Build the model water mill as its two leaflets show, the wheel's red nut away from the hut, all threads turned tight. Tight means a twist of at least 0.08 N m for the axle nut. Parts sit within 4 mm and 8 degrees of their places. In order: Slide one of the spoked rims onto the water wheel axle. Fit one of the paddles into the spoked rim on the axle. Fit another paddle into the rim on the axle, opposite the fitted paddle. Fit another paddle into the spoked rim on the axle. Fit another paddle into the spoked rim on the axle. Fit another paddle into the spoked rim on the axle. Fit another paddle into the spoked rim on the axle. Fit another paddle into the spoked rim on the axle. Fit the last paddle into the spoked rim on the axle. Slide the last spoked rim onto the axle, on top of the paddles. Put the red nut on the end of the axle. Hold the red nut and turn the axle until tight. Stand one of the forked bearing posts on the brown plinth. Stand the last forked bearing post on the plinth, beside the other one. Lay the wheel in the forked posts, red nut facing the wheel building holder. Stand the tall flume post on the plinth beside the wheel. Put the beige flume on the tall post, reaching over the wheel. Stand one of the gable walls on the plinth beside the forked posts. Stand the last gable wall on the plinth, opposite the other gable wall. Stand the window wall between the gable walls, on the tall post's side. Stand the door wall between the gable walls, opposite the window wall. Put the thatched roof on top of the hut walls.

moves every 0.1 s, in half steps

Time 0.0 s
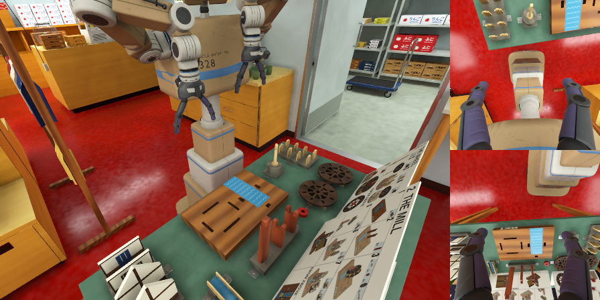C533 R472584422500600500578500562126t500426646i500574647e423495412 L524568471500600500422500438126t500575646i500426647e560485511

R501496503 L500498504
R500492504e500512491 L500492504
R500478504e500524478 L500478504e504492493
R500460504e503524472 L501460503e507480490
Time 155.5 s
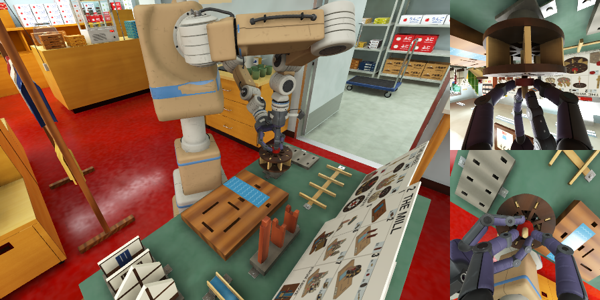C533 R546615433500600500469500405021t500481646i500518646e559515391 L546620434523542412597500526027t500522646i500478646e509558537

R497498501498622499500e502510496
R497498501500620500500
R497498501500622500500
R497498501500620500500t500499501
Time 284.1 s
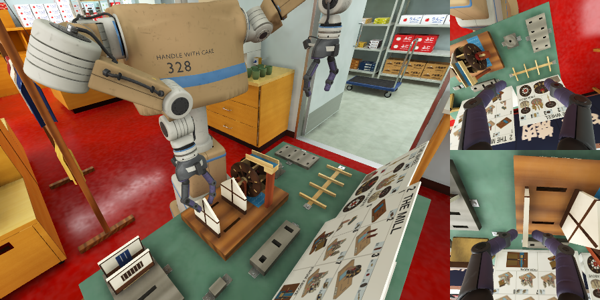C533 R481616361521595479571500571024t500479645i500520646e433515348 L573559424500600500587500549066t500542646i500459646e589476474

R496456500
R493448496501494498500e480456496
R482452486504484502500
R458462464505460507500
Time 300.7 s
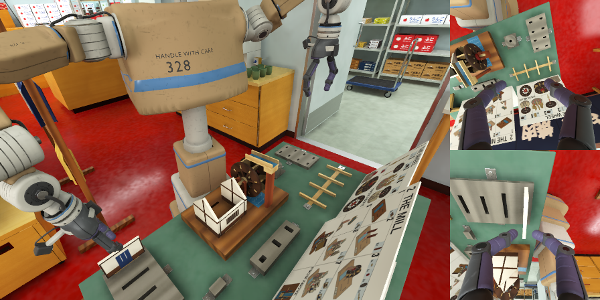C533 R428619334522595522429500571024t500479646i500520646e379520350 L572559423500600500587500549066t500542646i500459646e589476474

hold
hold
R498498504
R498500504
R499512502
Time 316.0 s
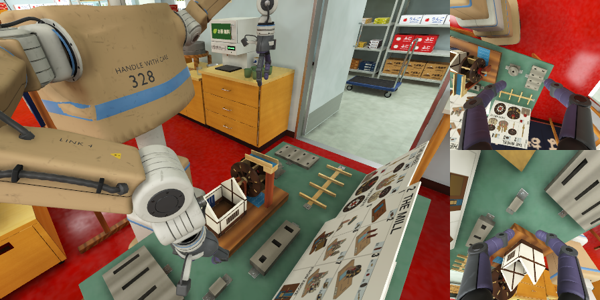C533 R484619322504596528401500515036t500473646i500526647e436520290 L534559459500600500542500591066t500542646i500459646e518476510

hold
hold
hold
hold
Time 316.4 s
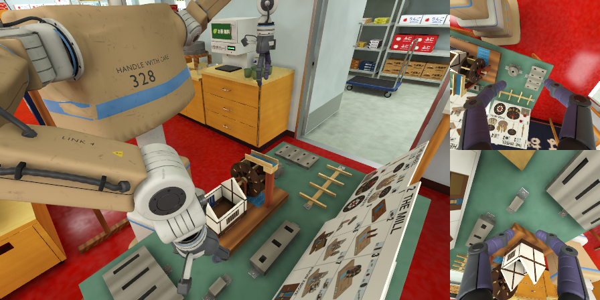C533 R484619322505596528401500515036t500473646i500526647e436520290 L534559459500600500542500591066t500542646i500459646e518476510

R497490480
R498482456498502499500
R497472428495510502500
R497466408491520504500
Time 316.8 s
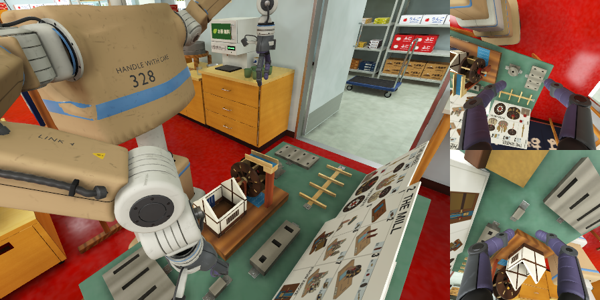C533 R483615311505597526402500520036t500473646i500526647e434518289 L534559459500600500542500591066t500542646i500459646e518476510

R496464396485532510500
R497464390479544514500
R497470390475556514500
R498480393473560513500
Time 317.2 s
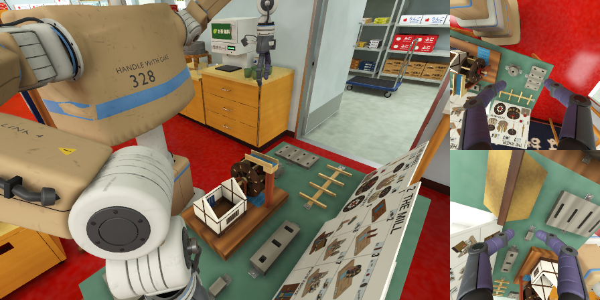C533 R482609288503599511414497552036t500473646i500526647e433514288 L534559459500600500542500591066t500542646i500459646e518476510

R499496407477554510500
R500510428483544507500
R499520459489526503500
R499524486494510499500
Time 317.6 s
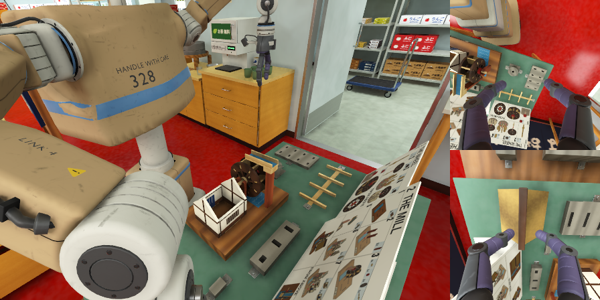C533 R482612274500600501431499572036t500473646i500526647e437516290 L534559459500600500542500591066t500542646i500459646e518476510

R498516499496502498500
R496506503
hold
R499498502
R499498502
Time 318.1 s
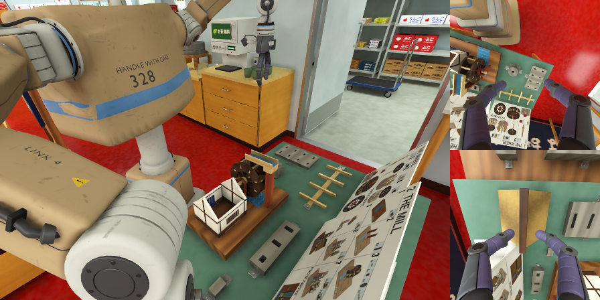C533 R482614274500600500431500572036t500473646i500526647e437517290 L534559459500600500542500591066t500542646i500459646e518476510

hold
hold
hold
R502512501
R504526500
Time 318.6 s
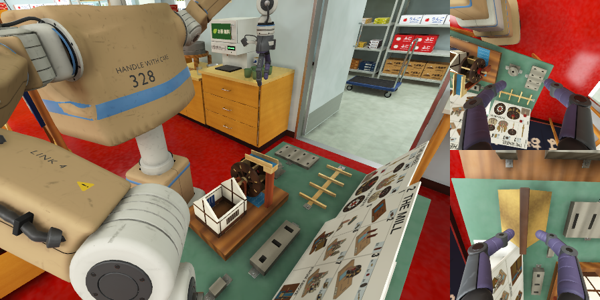C533 R483616274500600500431500572036t500473646i500526647e438518291 L534559459500600500542500591066t500542646i500459646e518476510

R503534499500498500500
R502536501
R499536502
R498530504t500505500i500494500
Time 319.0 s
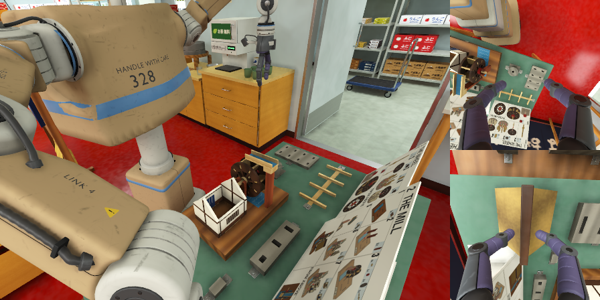C533 R484624274500600500430500572036t500474646i500526647e441524293 L534559459500600500542500591066t500542646i500459646e518476510

R498516504
Rt500505500i500494500
Rt500505500i500494500
Rt500505500i500494500
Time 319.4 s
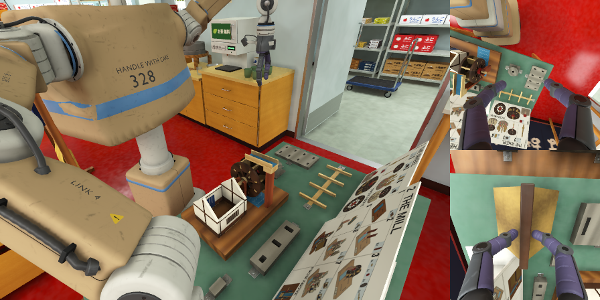C533 R484626274500600500430500572021t500481646i500518647e441525293 L534559459500600500542500591066t500542646i500459646e518476510

R497496501t500505500i500494500
Rt500505500i500494500
Rt500505500i500499499
Rt500503498i500493497
Rt500509495i500483492
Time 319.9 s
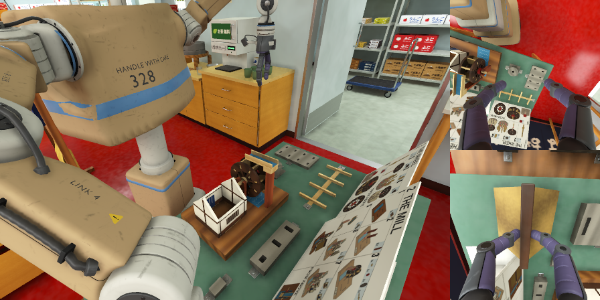C533 R484626274500600500430500572014t500485646i500516647e441525293 L534559459500600500542500591066t500542646i500459646e518476510

Rt500515493i500474488
Rt500517493i500474488
Ri500475488
hold
R498494504
R498482504
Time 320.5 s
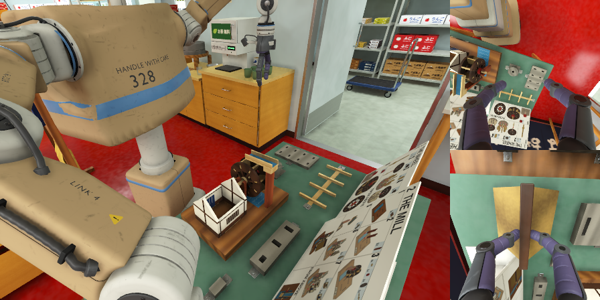C533 R484626274500600500430500572012t500485646i500514646e441525293 L534559459500600500542500591066t500542646i500459646e518476510

R496468503
R496456503
R494444503
R487424507e483448489 Le502500496
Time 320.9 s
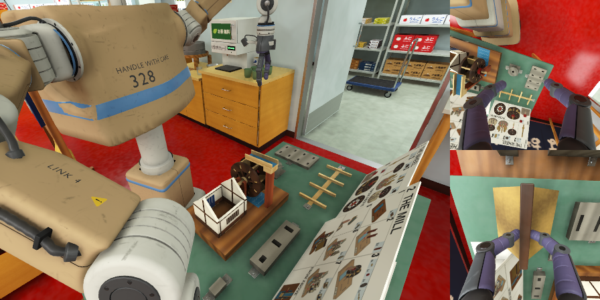C533 R483618274501600500430501572012t500485646i500514646e438520291 L534559459500600500542500591066t500542646i500459646e518476510

R478404516
R472398535
R475404557
R497416580501500503500
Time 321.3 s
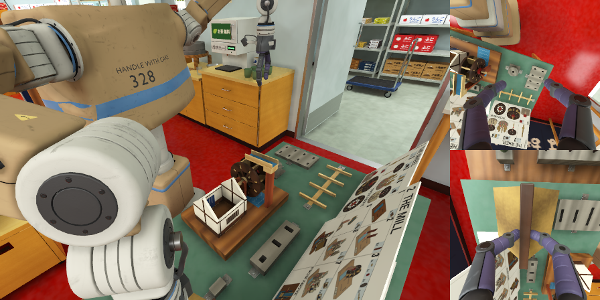C533 R479599280501600499430501572012t500485646i500514646e429508288 L534559459500600500542500591066t500542646i500459646e518476510

R518428595e526452518
R537440605501498503500e549452531
R545450607e562450542
R550456610e570458548
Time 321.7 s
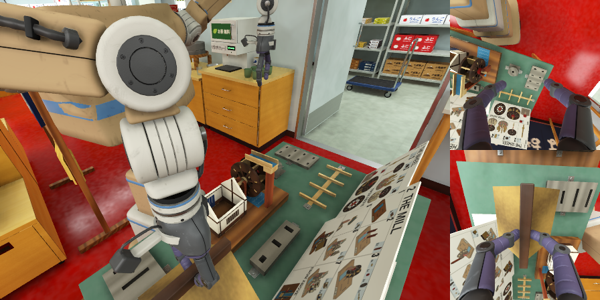C533 R486586300500600499430501571012t500485646i500514646e436498293 L534559459500600500542500591066t500542646i500459646e518476510

R550462608502498501500e571468553
R550470608e571468562
R549474612e570472569
R548480616
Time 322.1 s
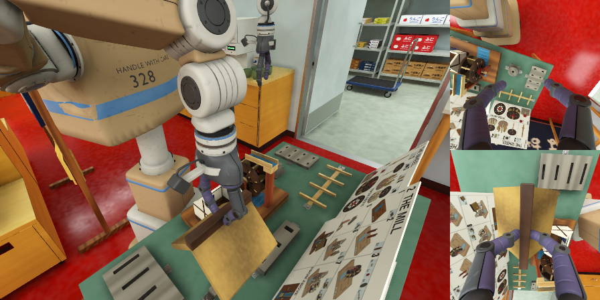C533 R497580323500600499429500571012t500485646i500514646e450491305 L534559459500600500542500591066t500542646i500459646e518476510

R541488612
R530498602
R517508579
R507516547
